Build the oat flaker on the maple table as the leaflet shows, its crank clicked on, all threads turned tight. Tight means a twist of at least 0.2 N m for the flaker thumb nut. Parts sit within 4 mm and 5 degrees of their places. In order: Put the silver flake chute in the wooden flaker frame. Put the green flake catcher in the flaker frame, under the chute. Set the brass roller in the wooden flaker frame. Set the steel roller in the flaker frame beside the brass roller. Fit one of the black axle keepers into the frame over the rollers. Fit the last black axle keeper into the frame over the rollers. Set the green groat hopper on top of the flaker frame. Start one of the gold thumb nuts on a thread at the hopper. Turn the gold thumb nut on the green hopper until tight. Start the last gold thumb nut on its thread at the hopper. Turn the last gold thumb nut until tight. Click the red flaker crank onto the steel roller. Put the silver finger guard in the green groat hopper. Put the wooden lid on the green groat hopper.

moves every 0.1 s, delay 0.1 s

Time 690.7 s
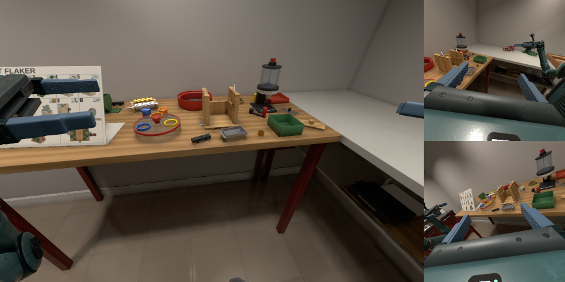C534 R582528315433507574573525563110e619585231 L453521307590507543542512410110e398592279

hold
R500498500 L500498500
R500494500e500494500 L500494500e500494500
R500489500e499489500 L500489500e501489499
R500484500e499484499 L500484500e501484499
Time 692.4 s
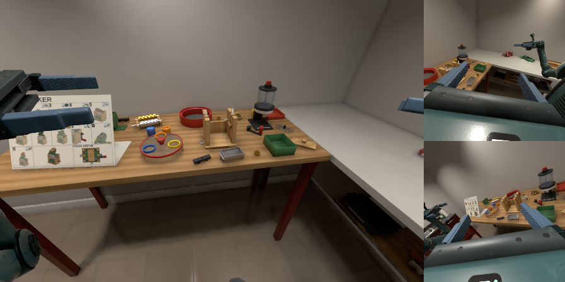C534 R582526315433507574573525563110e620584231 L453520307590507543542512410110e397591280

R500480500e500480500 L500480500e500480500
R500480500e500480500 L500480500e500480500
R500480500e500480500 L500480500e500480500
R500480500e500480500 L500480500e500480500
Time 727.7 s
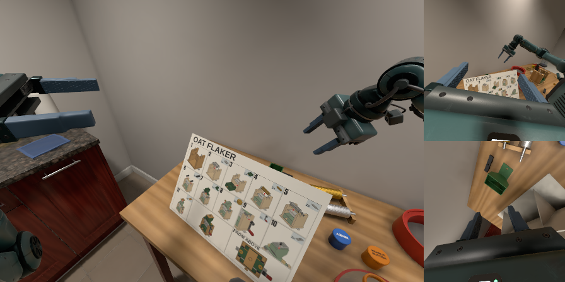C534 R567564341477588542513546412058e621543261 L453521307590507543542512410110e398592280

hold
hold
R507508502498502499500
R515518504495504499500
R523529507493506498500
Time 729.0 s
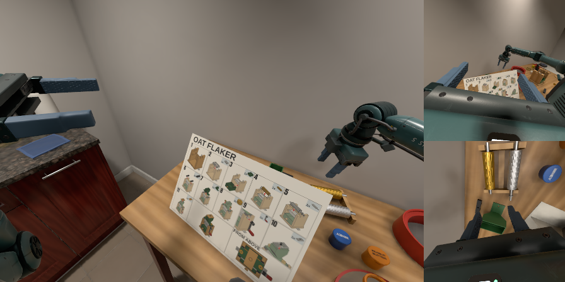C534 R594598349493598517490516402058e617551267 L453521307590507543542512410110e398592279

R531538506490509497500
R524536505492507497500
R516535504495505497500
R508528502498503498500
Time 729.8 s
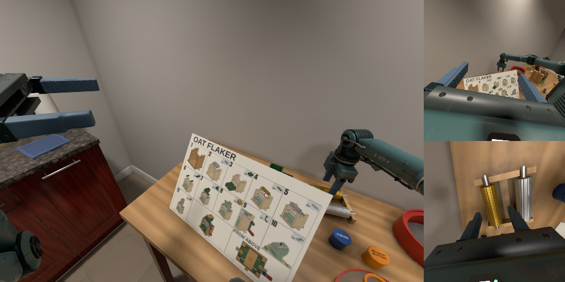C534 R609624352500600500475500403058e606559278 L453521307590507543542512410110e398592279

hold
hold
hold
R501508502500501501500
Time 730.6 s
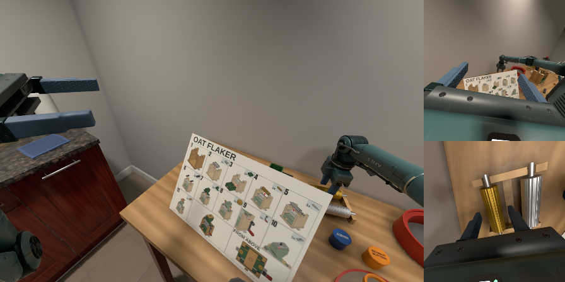C534 R609631354499600500473500404058e603562280 L453521307590507543542512410110e398592279

R500514500
R500509500
hold
hold
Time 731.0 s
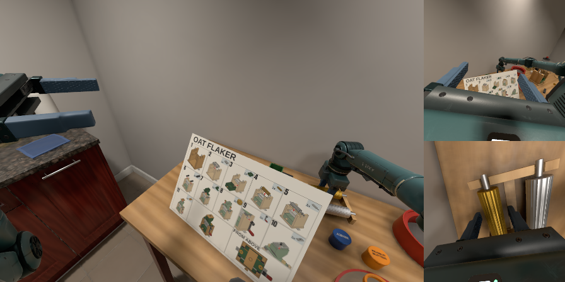C534 R609636354499600500473500404058e600564281 L453521307590507543542512410110e398592279

R501500500500500500460
R501500500500500500460
R500499500500500500460
R500499500500500500460
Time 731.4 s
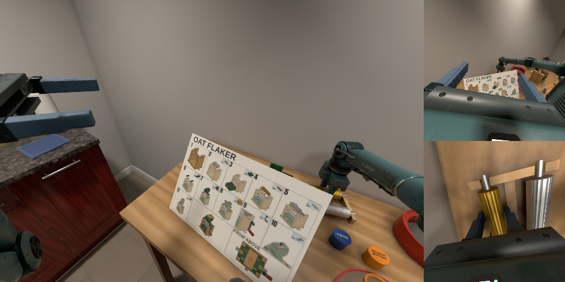C534 R609636354499600500473500404038e600564281 L453521307590507543542512410110e398592279

R500500500500500500464
hold
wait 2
R500490500
R500478500
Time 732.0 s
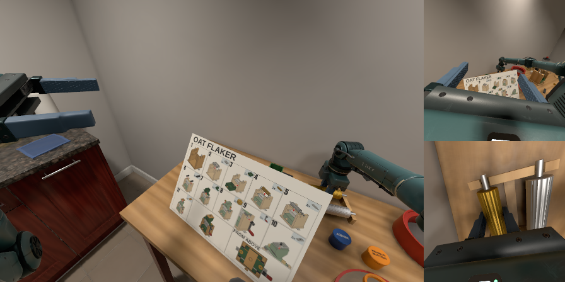C534 R609636354499600500473500404035e600564281 L453521307590507543542512410110e398592279

R500465500501500500500
R500459497502500500500
R503459489505500500500
R506463479508499499500
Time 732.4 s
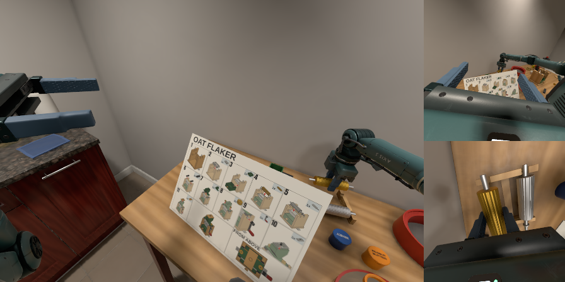C534 R609623353500600501473501404035e606559278 L453521307590507543542512410110e398592279

R508464471510499498500
R508463467512499497500
R508462465513499497500
R508462465513498498500
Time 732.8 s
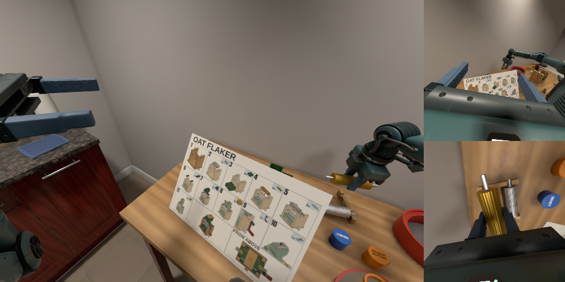C534 R613605340504598519475520405035e623553258 L453521307590507543542512410110e398592279

R508461466513498498500
R508461466513499497500
R508462467512499497500
R507464469511498498500
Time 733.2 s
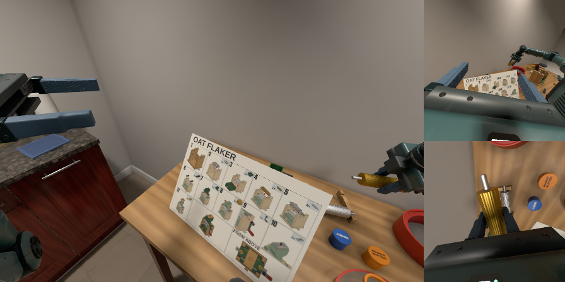C534 R616590326507593536478537410035e631547233 L453521307590507543542512410110e398592279

R508471475510495498500
R510482483507492498500
R508490492504493498500
R503496498
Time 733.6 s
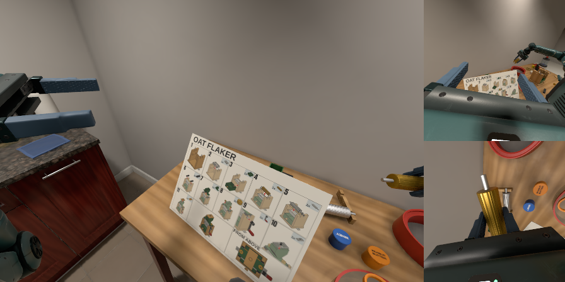C534 R621578315506586550487551415035e632542215 L453521307590507543542512410110e398592279

hold
hold
hold
B499499495
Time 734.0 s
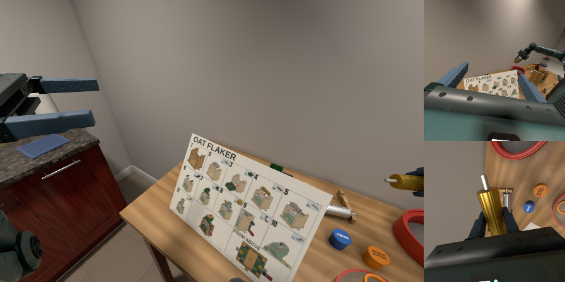C534 R621578315506586551489551415035e632542213 L453521307590507543542512410110e398592279

B497497482
B494494466
B491491452
B489490442
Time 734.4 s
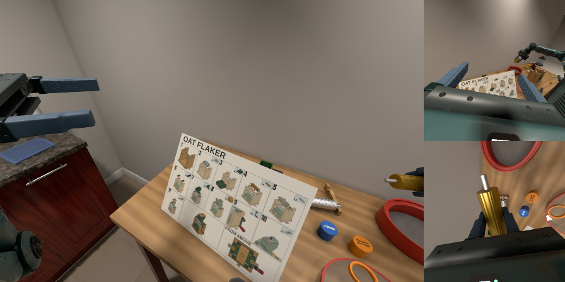C534 R621578315506586551489551415035e632542216 L453521307590507543542512410110e396592278

B488489435
B488489433
B488489433
B489489437
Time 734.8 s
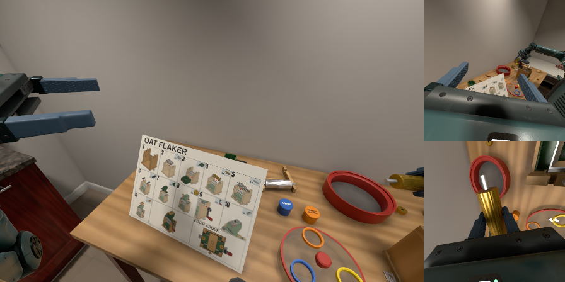C534 R621578315506586551489551415035e631542217 L453521307590507543542512410110e396592277

B491491446
B493493458
B495495473
R499498500 B498498489
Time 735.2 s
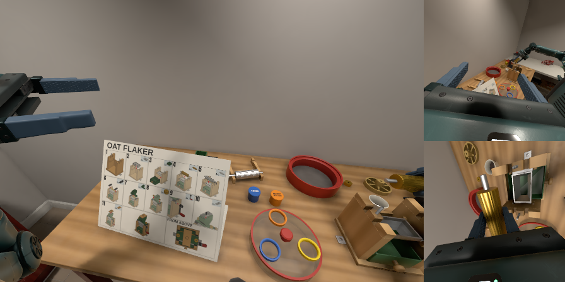C534 R621578315506586551489551415035e631541215 L453521307590507543542512410110e397592279

hold
hold
hold
hold
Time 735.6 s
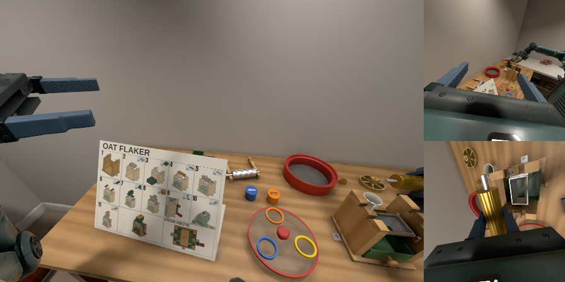C534 R621578314506586551489551415035e632541213 L453521307590507543542512410110e398592279

R500507499
R500516499
R500522499
R500524499
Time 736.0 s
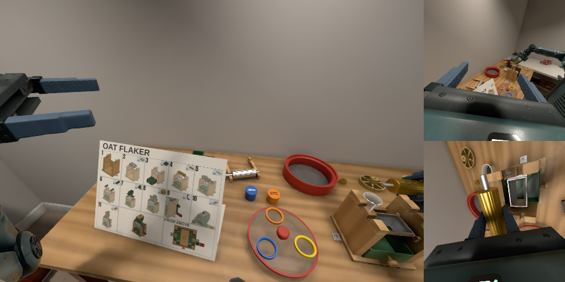C534 R621583314506586551489551415035e632542213 L453521307590507543542512410110e398592279

R500520499
R500514499
R500506500
R500501500
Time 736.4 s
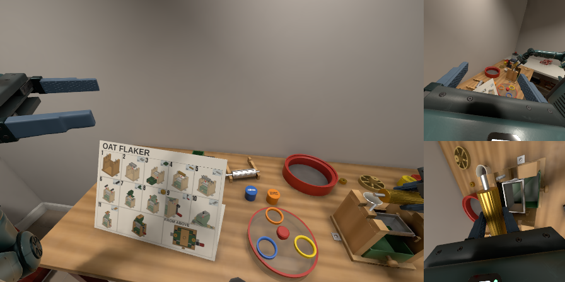C534 R621591314506586551489551415035e632542212 L453521307590507543542512410110e398592279

hold
hold
R500499499
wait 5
R499498500
hold
hold
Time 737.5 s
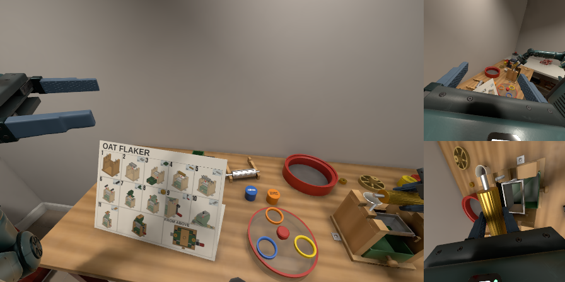C534 R621591314506586551489551415035e632542212 L453521307590507543542512410110e398592279

hold
R500505503499500495500
R501512505499500492500
R501513504499500494500
R501510502500500496500
